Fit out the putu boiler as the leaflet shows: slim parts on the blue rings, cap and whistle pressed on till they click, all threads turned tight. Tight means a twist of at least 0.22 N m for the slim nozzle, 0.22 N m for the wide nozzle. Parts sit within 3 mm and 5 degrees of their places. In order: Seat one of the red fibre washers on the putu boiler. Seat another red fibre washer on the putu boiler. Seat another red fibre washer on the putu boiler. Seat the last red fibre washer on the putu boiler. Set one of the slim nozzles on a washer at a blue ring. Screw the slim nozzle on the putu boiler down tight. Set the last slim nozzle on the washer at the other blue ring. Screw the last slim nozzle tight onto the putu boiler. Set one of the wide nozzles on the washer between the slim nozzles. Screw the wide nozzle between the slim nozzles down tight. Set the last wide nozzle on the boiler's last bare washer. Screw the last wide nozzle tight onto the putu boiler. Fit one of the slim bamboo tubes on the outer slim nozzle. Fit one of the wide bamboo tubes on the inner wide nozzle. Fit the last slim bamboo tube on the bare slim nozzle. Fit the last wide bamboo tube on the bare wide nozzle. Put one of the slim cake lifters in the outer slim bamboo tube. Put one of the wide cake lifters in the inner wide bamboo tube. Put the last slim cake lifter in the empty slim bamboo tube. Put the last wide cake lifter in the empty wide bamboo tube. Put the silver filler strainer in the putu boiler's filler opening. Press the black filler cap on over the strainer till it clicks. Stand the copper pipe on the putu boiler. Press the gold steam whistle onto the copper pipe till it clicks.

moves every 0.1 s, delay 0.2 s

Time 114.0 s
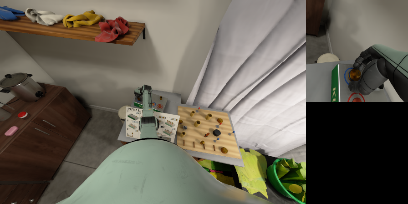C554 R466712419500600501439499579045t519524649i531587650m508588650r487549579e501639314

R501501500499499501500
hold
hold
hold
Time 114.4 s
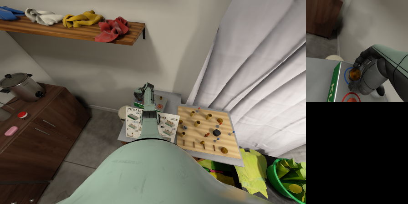C553 R467712419500600500427500568045t519524649i531587650m508588650r487549579e503634319

R502502500500501500500t501504500i500497500m500496500
R501502500500502500500t501505500i500496500
R501501500500502500500m500496500
R501501500500502500500t500504500i500496500m500496500
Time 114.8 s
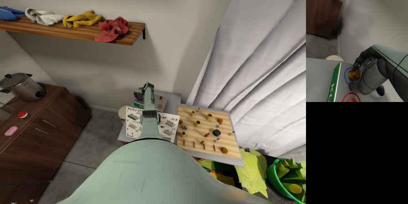C554 R467712419499600500427500568044t519524649i531587650m508588650r487549579e503634319

R501501500500503500500t500504500i500496500m500496500
R501502501500505500500m500496500
R501502501500509500500t500499500i500501500m500499500
R501501500500516500500t500505499i500499500m500499500
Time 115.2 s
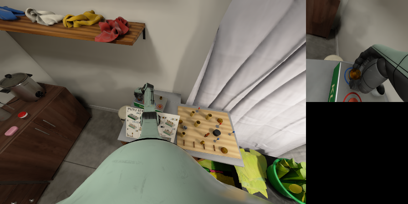C554 R466712418500600500430500571034t520529649i531583650m508582650r487549579e502636317

R501501500500522500500t501512498i499496499m500497499r500500496
R500501500500525500500t502516496i499493498m500494497
R500501500500526500500m499494498
R500501501500526500500t503515496i499492498m499493498r500500497
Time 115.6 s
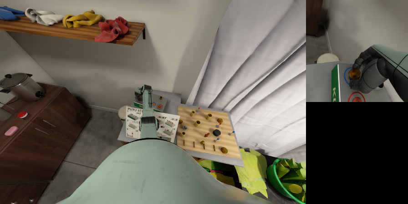C554 R467712419499600500453500588032t518530649i531582650m508581650r487549577e499643309

R500501501500526500500r500500497
R500501501501526499500i499492499r500500497
R500501501501525499500t503516497r500501497
R500501501500526500500
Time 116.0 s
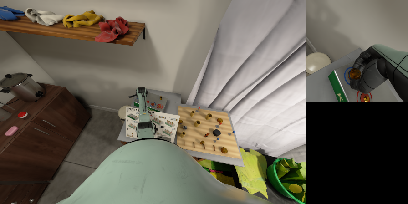C553 R467712419499600500491500600031t519531648i531581649m508580649r487549573e495646305

R500501501500527500500r500501497
R499501501500527499500
R500501501500527499500r500501497
R500501502500525499500
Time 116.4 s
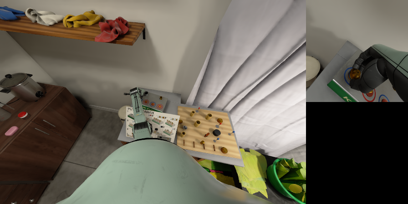C553 R466712419499600501531500595031t518530649i531581650m508579649r487550570e489643307

R500501502499524499500
R500501501499521500500
R501501501500512500500
hold
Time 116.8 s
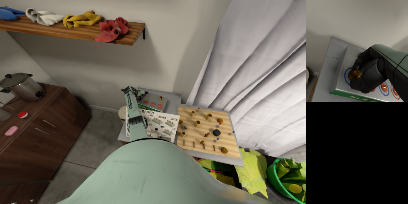C553 R466712419500600500564500577031t517530649i530580650m507579649r487551568e483635315

hold
Rt504512498i500496499m500497499r500501500
R501501501500499500500t501503500i500499500m500499500r500501500
R501501501500498500500t500499500i500501500m500501500r500499500
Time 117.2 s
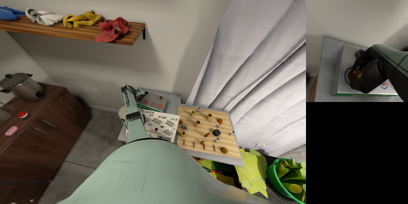C553 R466712419500600501569500572031t517530649i530580650m507579649r487551568e482634316

R501501501500497500500r500499500
R501501500500493500500t501500500i500501500m500501500
R501501500500487500500t501500500i500502500m500501500
R502501499500480500500t501498500i500504500m500504500
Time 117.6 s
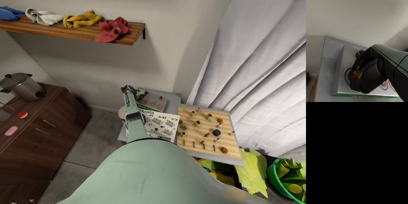C553 R466712419500600501566499575035t516527649i531581650m507581649r487551568e483636314

R502501499500475500500t501495499i500506500m500507500r500499504
R502501499500472500500t502496499m501507500r500499506
R502501500500472501500t502498500m501504500r500500508
R502501500500474501500t501501500r500499507
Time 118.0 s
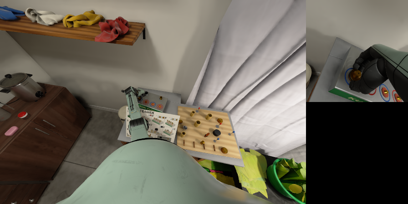C553 R466712419501600501538499592042t518524649i531586650m507586650r487550570e489643307

R502501500500475501500r500499506
R502501499500475501500
R502501499500475501500
R502501500499475500500
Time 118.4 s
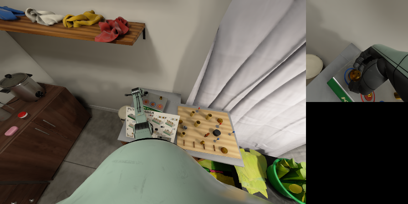C554 R466712419500600501499499600045t519524648i531587650m508588650r487549578e495646305

R502501501499474500500
R502502500499474501500
R502501500500475501500
R502501500500474501500
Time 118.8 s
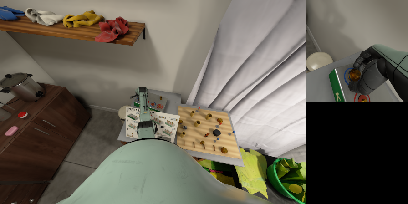C553 R466712419501600500465500594045t519524648i531587650m508588650r487549579e498644308

R501501500499474501500
R502501500499482501500
hold
hold
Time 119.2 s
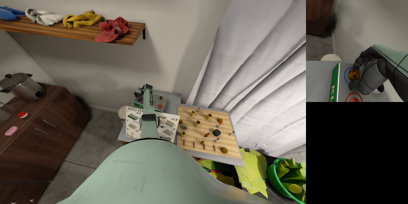C553 R466712419500600501431500573045t519524648i531587650m508588650r487549579e502636317

hold
Ri500499500
R501502501499501500500t500503500i500496500m500496500
Rt500504500i500495500
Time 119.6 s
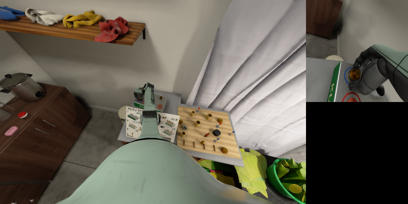C553 R467712419500600500427499568045t519524648i531587650m508588650r487549579e503634319

R501501500500502500500t500504500i500495500m500495500
Rt500504500i500495500m500495500
R501501500500503500500i500495500
R501501501500506500500t500499500i500500499m500496500
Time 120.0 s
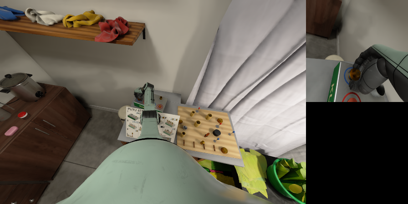C554 R467712419500600500428500570037t519527648i531583650m508584650r487549579e503635318

R501502500500509500500t501500500i500498500m499500500
R501502500500516500500t501506499i499496499m500498499r500500499
R501501500500522500500t502513498i499493499m500496499r500500497
R501501500500525500500t501516497i499491498m500493498r500500496
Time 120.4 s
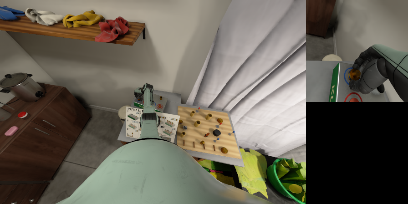C554 R467712419500600500437500578035t519527649i531582650m508581650r487549579e501639313

R501501500500526500500t501514497
R501501500501526500500t501514497i499491498m500492497r500500497
R501501501501525500500r500500497
R501501501500525499500t502515497r500500497
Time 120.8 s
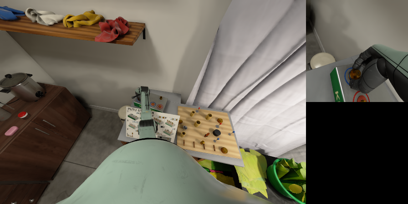C554 R466712419499600500471500596031t519530648i531580650m508581650r487549575e497645306

R501501500500526499500r500501497
R501501500500526500500r500501497
R501501501500527500500
R501501501500527500500r500501497
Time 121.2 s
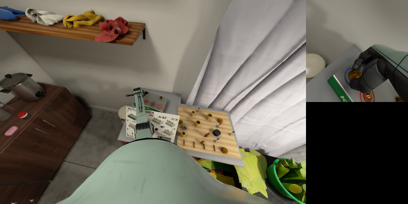C554 R466712419499600501511500599031t519530649i531579650m509581649r487549572e492645305

R501501500500526499500
R501501500499525499500
R501501500499524500500t503516496m499493498r500502499
R501501500499521500500
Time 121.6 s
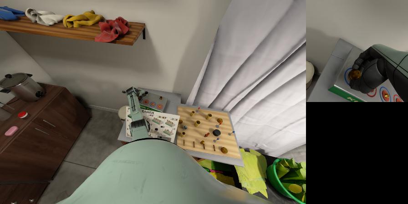C553 R466712419500600501549499587031t518530649i531579650m509580649r487550568e486640311

R501501500499512499500
R501500499500504499500
hold
hold
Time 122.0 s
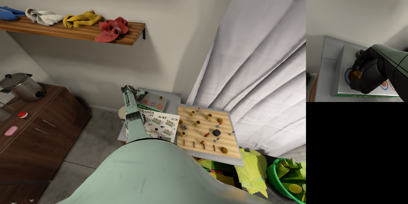C553 R466712419500600500569499572031t518529648i531578650m508580650r487552568e482633316

R502501500t503511498i499495499m500495499
R502501500499499500500t501503500i500499500m500498500
R502501499500498500500t500499500i500501500m500501500
R502501499500496501500
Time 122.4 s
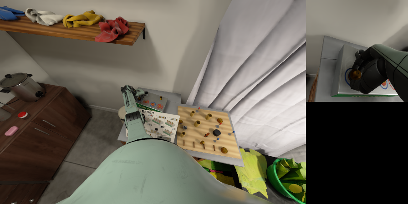C553 R466712419500600501569499572031t518529648i531579650m508580650r487552568e481633316

R501501499499492501500i500501500m500501500
R502501499500488500500t500500499i500501500m500501500
R502501499500481500500t500497500i500504500m500504500
R502501499500475500500t500495500i500508500m500506500r500498504
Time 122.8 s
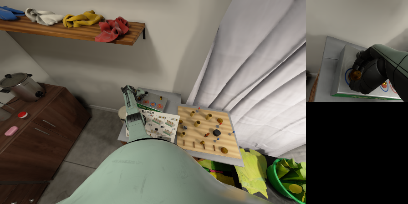C554 R466712419500600500562500579034t518527649i531580650m508581650r487552568e484637312

R502501499500472500500t501495500r500499506
R502502499500472501500t501498500r500499506
R502501499500474501500t501501500r500499506
R502501499500474501500r500498505
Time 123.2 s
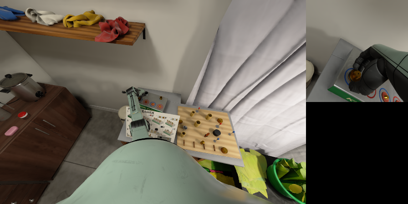C553 R466712419501600500528499596046t519522648i531587650m508587650r487551572e491644306

R502501500500474501500r500498505
R502502500500475501500t500501500
R502502500499475501500
R502501500499474501500
